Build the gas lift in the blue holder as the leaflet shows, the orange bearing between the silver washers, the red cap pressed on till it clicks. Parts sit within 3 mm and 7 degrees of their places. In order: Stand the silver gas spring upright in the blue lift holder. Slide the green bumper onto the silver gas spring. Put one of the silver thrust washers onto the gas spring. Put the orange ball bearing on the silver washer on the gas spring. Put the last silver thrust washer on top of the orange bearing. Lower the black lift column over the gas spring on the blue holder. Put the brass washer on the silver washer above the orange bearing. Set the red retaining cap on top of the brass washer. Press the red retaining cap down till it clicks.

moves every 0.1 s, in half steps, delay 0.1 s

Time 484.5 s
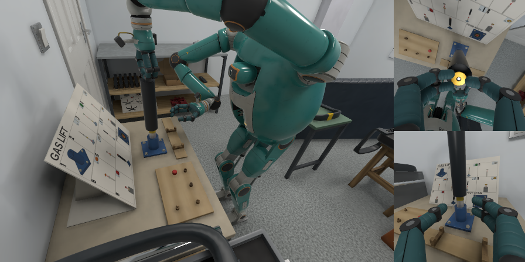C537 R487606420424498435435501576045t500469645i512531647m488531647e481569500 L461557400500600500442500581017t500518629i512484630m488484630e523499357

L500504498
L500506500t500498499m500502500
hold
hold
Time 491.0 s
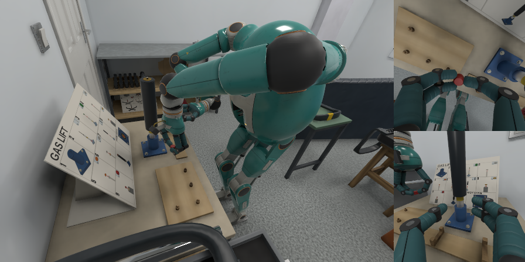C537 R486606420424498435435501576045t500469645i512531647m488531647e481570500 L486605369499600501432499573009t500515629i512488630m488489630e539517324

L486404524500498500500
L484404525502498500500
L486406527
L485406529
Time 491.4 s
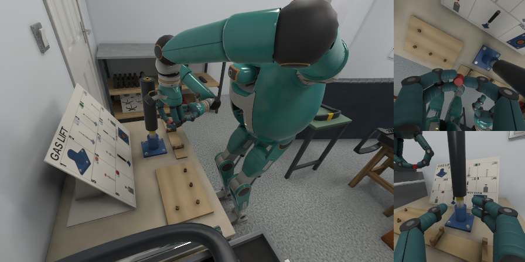C537 R487606420424498435435501576045t500469645i512531647m488531647e481570500 L483584374498600502431498572009t500515629i512488630m488489630e540507326

L483406531500500500500e493454529
L480408534
L475410539
L467418546
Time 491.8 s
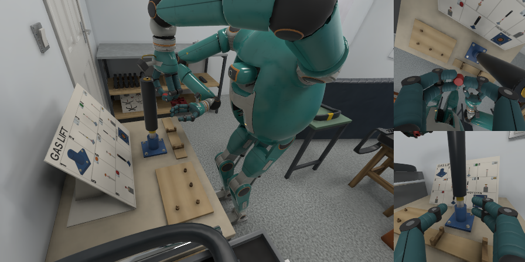C537 R487606420424498435435501576045t500469645i512531647m488531647e481570500 L479563381498600502431498572009t500515629i512488630m488489630e538498333

L459428552
L450450558498502498500
L441472560497504497500
L445494551
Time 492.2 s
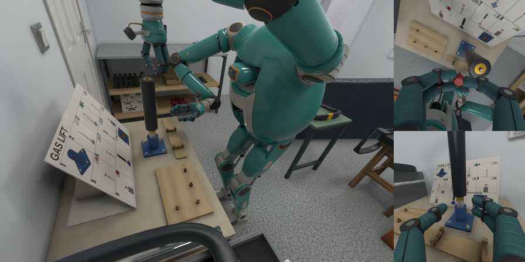C537 R487606420424498435435501576045t500469645i512531647m488531647e481570500 L469549394500600501432499573009t500515629i512488630m488489630e531493346

L459506536498502500500
L478506517
hold
hold
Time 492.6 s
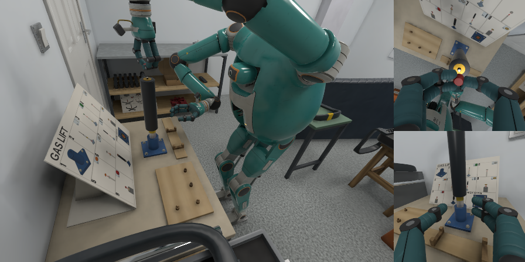C537 R486606420424498435435501576045t500469645i512531647m488531647e481570500 L461550400501600500433501574009t500515629i512488630m488489630e523495359

hold
L498514500
L497528497
L497532497
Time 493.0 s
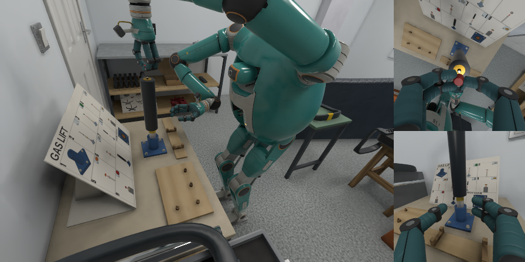C537 R487606420424498435435501576045t500469645i512531647m488531647e481570500 L461552400500600500433500574009t500515629i512488630m488489630e523496359

L497526497t500497500i500504498m500503498
L500518500
L502512502
L503506503
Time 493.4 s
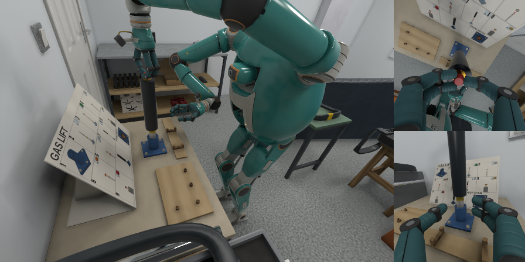C537 R487606420424498435435501576045t500469645i512531647m488531647e481570500 L461557400500600500433500574009t500515630i512488630m488489630e523498357

L503506503
L500508500
L498510498e502498500
hold
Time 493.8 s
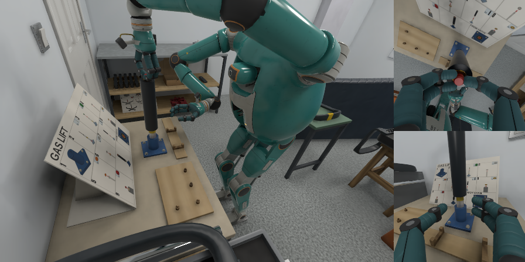C537 R486606420424498435435501576045t500469645i512531647m488531647e481570500 L461558400500600500433500574009t500515630i512488630m488489630e522499357

hold
hold
hold
Lt500498499i500503499m500502499
L500500500500502500500t500499500i500501500m500501500
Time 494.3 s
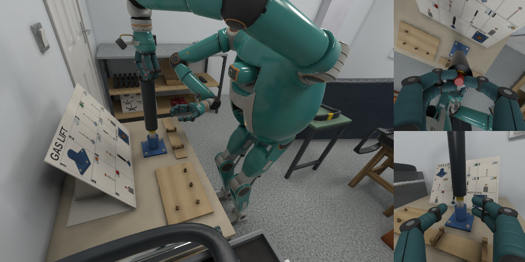C537 R487606420424498435435501576045t500469645i512531647m488531647e481570500 L461558400500600500433500574009t500515630i512488630m488489630e523498357

Lt500501500i500499500m500499500
Lt500502500i500498500m500498500
L500496500t500504500i500496500m500496500
L500492500t500505500i500495500m500495500
